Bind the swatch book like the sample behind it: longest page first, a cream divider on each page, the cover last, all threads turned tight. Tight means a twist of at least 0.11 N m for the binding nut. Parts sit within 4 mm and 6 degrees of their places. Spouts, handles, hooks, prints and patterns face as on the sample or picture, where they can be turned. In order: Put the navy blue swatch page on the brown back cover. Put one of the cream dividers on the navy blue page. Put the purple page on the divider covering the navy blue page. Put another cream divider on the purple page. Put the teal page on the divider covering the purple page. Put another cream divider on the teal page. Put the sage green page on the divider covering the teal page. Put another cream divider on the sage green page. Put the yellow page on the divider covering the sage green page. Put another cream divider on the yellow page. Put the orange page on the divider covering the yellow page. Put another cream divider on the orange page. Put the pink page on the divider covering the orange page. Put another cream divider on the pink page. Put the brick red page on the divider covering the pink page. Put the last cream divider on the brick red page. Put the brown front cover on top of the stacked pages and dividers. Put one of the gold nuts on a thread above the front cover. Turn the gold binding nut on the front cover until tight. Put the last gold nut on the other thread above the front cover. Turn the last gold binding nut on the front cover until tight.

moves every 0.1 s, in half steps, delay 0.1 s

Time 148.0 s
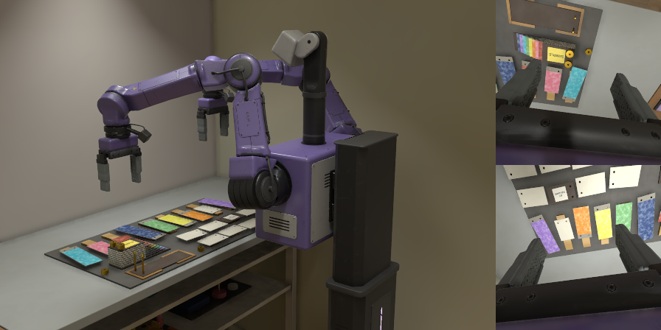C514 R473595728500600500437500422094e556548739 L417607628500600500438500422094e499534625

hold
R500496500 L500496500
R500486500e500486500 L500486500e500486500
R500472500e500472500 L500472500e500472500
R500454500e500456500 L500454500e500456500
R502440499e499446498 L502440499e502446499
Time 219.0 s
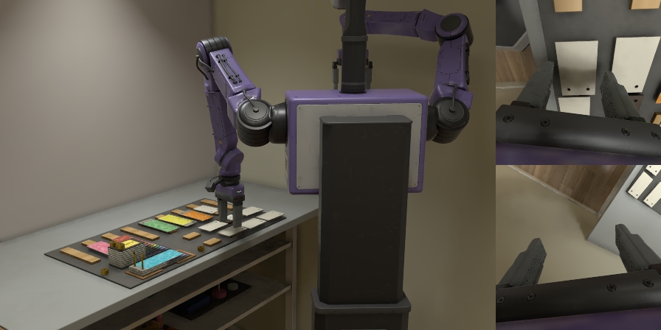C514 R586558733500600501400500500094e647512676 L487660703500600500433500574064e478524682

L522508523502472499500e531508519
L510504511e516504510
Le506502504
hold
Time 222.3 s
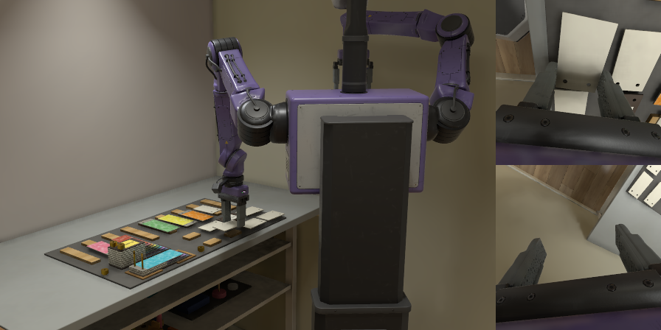C514 R586558733500600501400500500094e647512676 L488661704500600500431500573055e484524685

L432500415498596501500
L429500410498600501500
L429498410500602500500
L431498409500602500500
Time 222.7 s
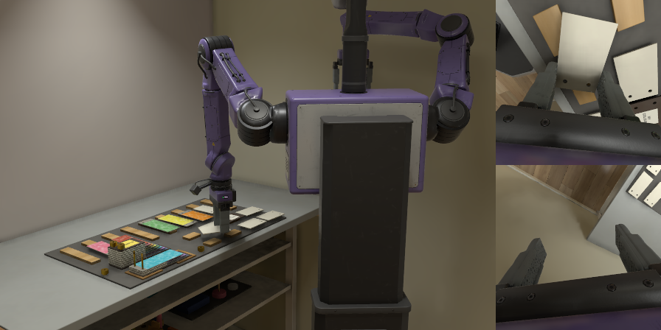C514 R586558733500600501400500500094e647512676 L479661693500600500467500594055e478523681

L431496409500602500500
L430490407498602501500
L429482410498602501500e544526537
L427474410499602503500e531526529
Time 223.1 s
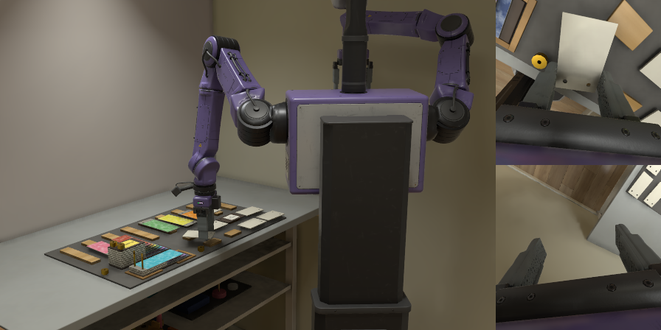C514 R586558733500600501400500500094e647512676 L467661677501600500528500596055e484524684

L426468409501602502500e515526524
L426464409501602502500e499528516
L428462408500604500500e486528513
L429464410498604501500e476532509
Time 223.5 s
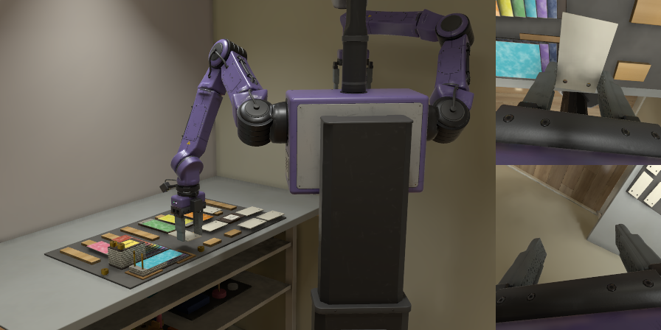C514 R586558733500600501400500500094e647512676 L455656663500600500574500567055e487528688

L429466410498604501500e466536507
L429472410498602501500e452542501
L428480408500602500500e439546498
L429488410500602500500e430552491
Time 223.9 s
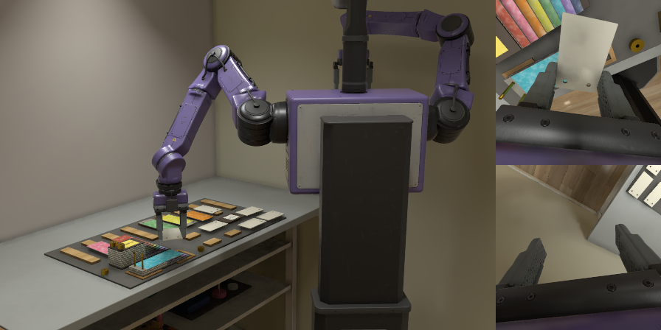C514 R586558733500600501400500500094e647512676 L444651649500600500599500517055e482533690

L429496410500602500500e425554486
L435500418500592500500e430554482
L443504430500580500500
L458506447498560501500
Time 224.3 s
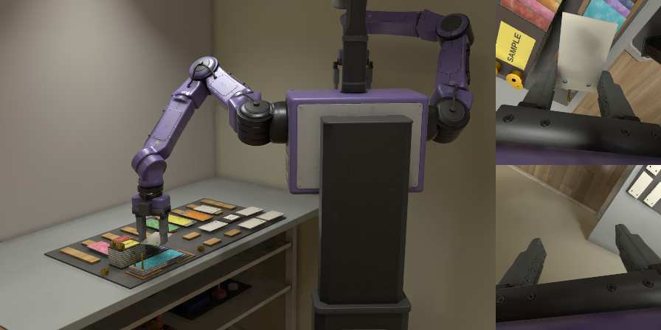C514 R586558733500600501400500500094e647512676 L433650635500600500593500464055e471541688

L471508463499542503500
L484508479499524503500
L493506490500512500500
L498504496
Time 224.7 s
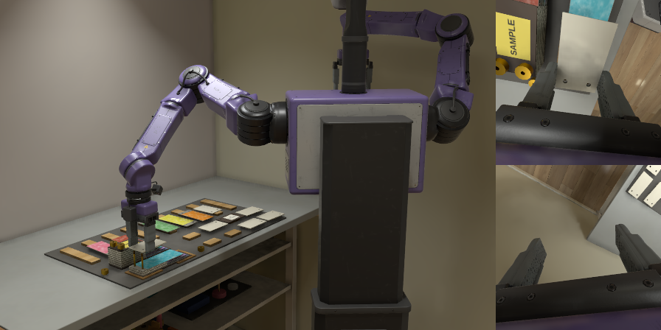C514 R586558733500600501400500500094e647512676 L428651628500600500580500441055e464546685

hold
hold
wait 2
L500502500
L500506500
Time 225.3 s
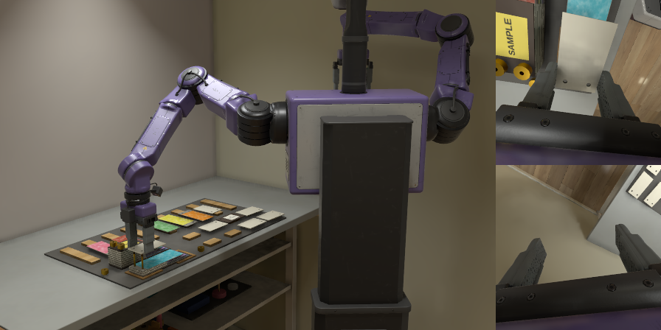C514 R586558733500600501400500500094e647512676 L427652628500600500578500438055e463547685

L500510500
L500510500
L500512500
L500512500
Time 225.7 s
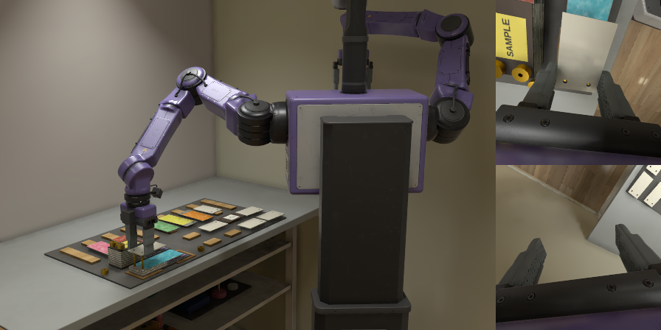C514 R586558733500600501400500500094e647512676 L427653628500600500578500438055e463547684

L500514500
L500514500
L500514500
L500514500
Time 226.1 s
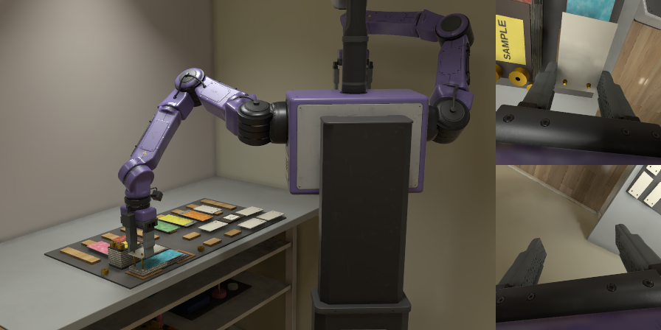C514 R586558733500600501400500500094e647512676 L427655628500600500578500438055e462548684

L502514499
L502516499
L500516500
L500514500e496512502
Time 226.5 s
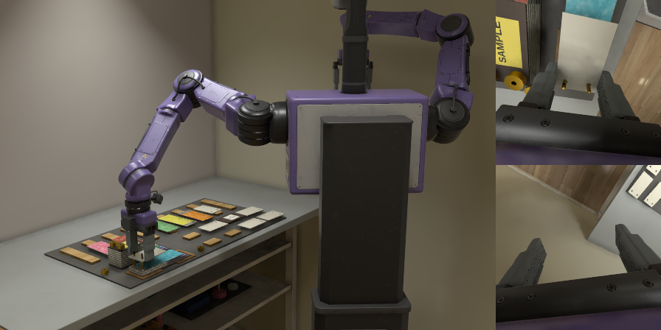C514 R586558733500600501400500500094e647512676 L427657628500600500578500438055e461549683

L500514500
L500514500
L500516500
L500514500
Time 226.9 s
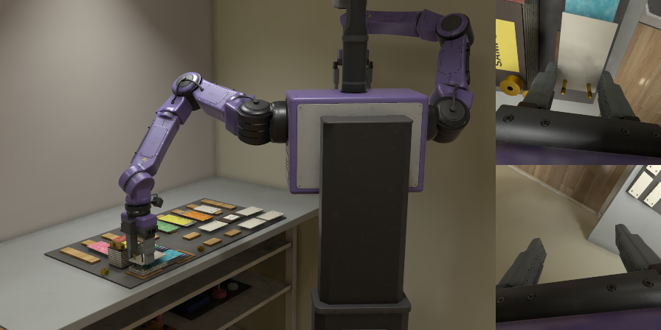C514 R586558733500600501400500500094e647512676 L427660628500600500578500438055e460551683

L500514500
L501514502
L500514500
L502514499500500500510
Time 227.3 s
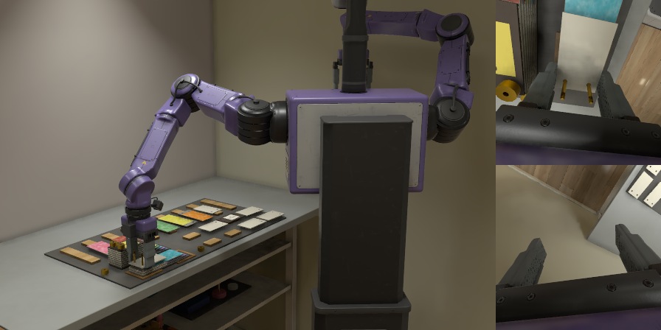C514 R586558733500600501400500500094e647512676 L427662628500600500578500438055e459552683

L502510499500500500509
hold
L500502500
hold
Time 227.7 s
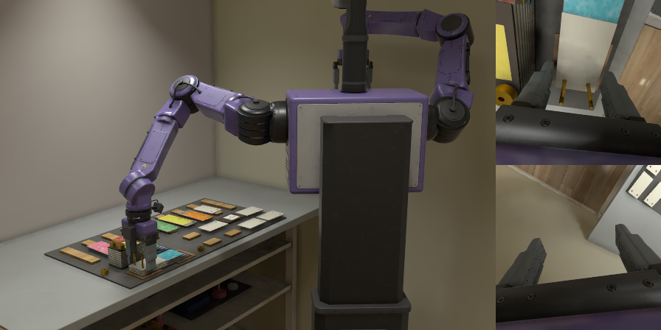C514 R586558733500600501400500500094e647512676 L427664628500600500578500438064e458553682

hold
L500488500
L500474500
L500446500e524472513
L501424502e535462519
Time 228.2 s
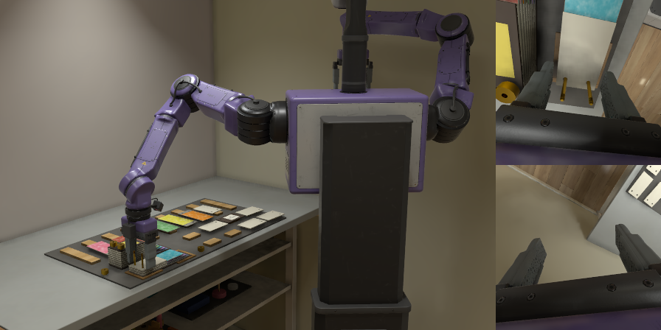C514 R586558733500600501400500500094e647512676 L427662628500600500578500438064e459552683

L500416509500504500500e540460519
L501424522500512500497e546462523
L499448549500526500500e556470529
L496470581500540500500e564480534
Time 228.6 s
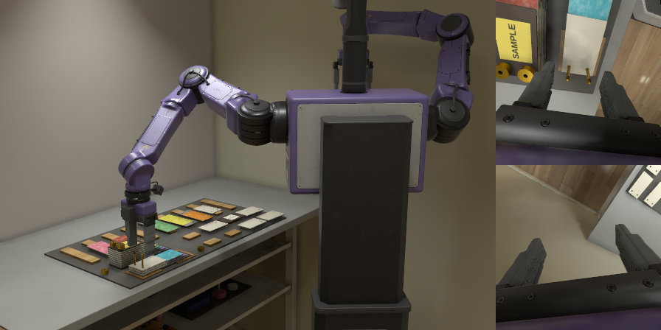C514 R586558733500600501400500500094e647512676 L427650629500600500576500435061e465546686

L496488619500558500500e582488543
L494498648500574500500e592496545
L495506668500584500500e595506544
L494514680502588499500e588514538
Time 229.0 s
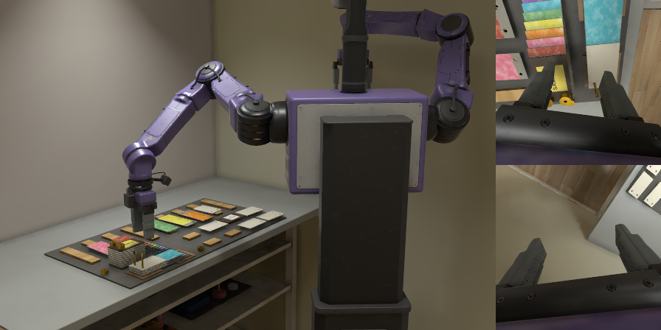C514 R586558733500600501400500500094e647512676 L426647647500600500553500415061e476544692

L494524681502590499500e577524532
L493532682502592499500e561532527
L495538683500592500500e548540522
L493540684500592500500e533546518
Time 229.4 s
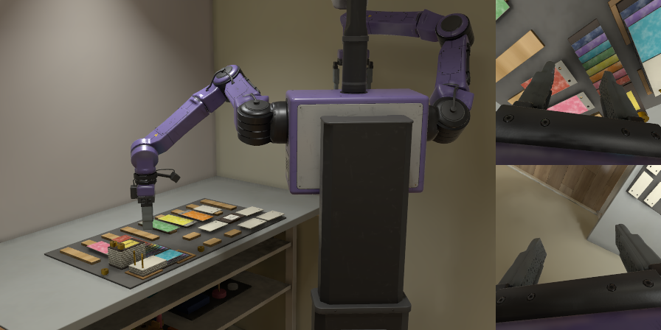C514 R586558733500600501400500500094e647512676 L425651676500600500507500400061e489547697

L494542681500590500500e525552515
L495542674502586499500e510556511
L495540655502578499500e501554506
L497536630503564501500e493548503
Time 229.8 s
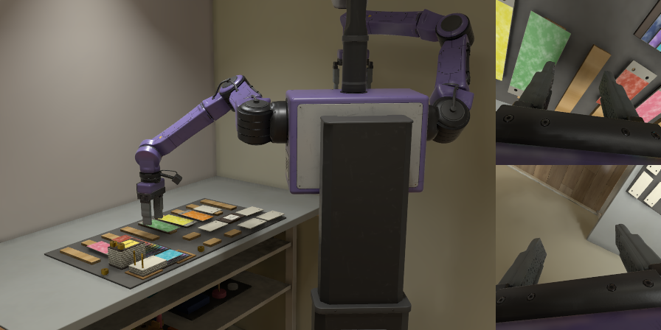C514 R586558733500600501400500500094e647512676 L424657704500600499459499409061e494555700

L496526590503546501500e490542502
L496518557503528501500e489528501
L497510528
hold
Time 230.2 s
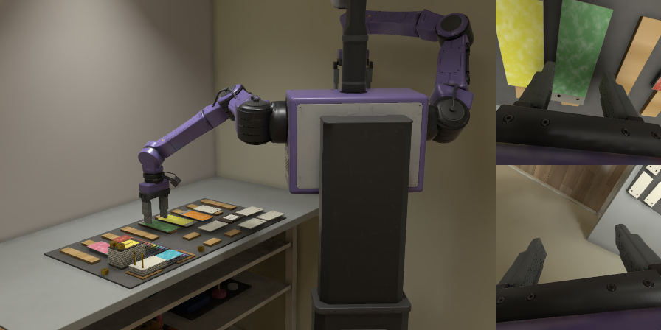C514 R586558733500600501400500500094e647512676 L424662718500600500438500422061e493562701

L499500503500502500500
hold
hold
hold
L500506500
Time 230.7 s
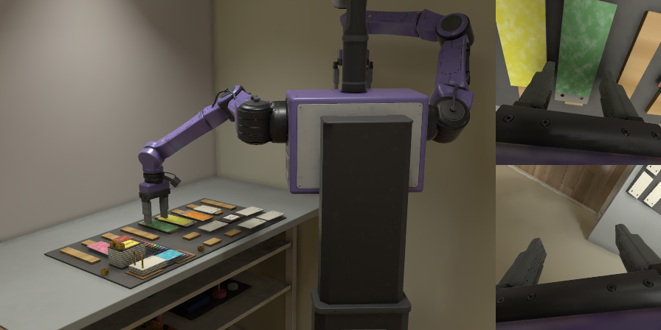C514 R586558733500600501400500500094e647512676 L423662719500600500436500423061e492563700

L500514500
L502522499
L502528499
L500524500
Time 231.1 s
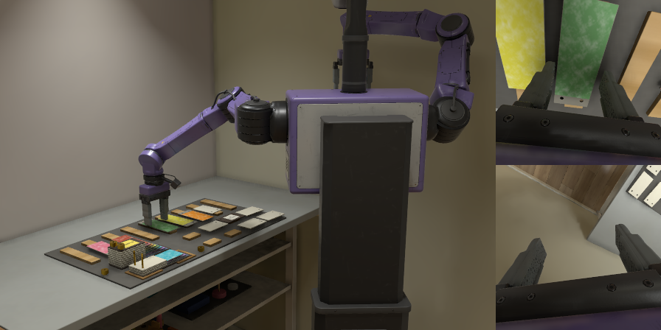C514 R586558733500600501400500500094e647512676 L424664719500600500436500423061e492564700

L500518500
hold
hold
hold
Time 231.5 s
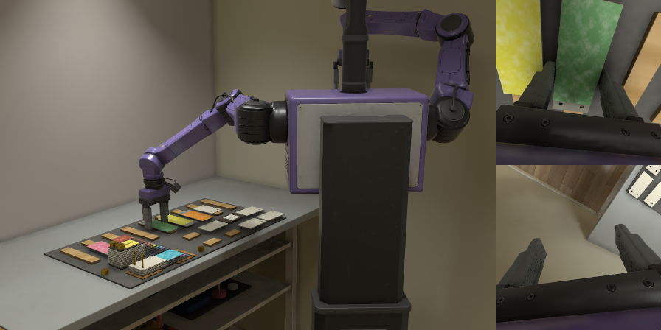C514 R586558733500600501400500500094e647512676 L424667719500600500436500423061e491566700

L500500500500500500487
hold
hold
hold
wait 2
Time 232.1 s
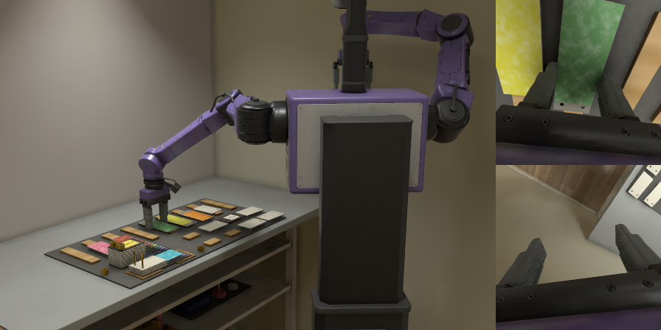C514 R586558733500600501400500500094e647512676 L423667719500600500436500423055e491566700

hold
L500498500501500502492
hold
hold
L502500499500500500500
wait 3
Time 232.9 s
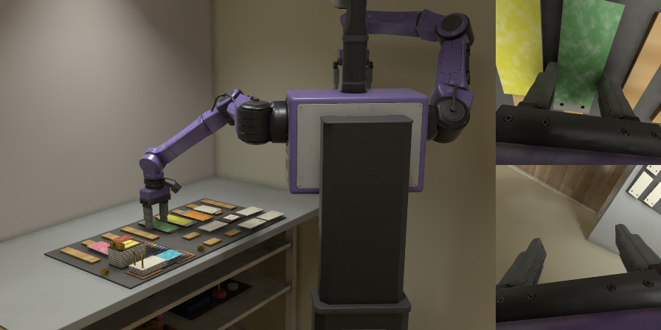C514 R586558733500600501400500500094e647512676 L424667719500600500436500423055e491566700

L500488500
L499476498
L500458491500494500500e512470501
L503450474500486500500e514464502
L506452446500470500500e521460501
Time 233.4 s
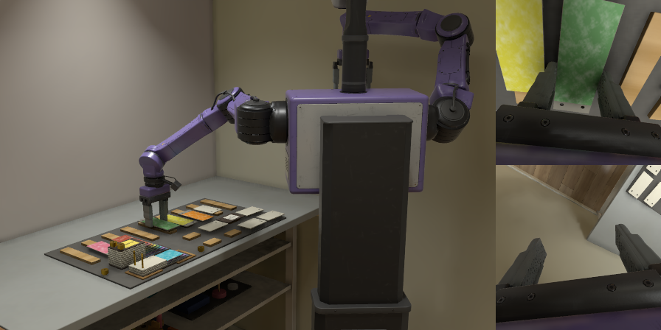C514 R586558733500600501400500500094e647512676 L424665719500600500437500423055e492563700

L511460415500456500500e520454500
L515468380500436500500e512452497
L517470353499420498500e508448494
L520472334499410498500e496450491
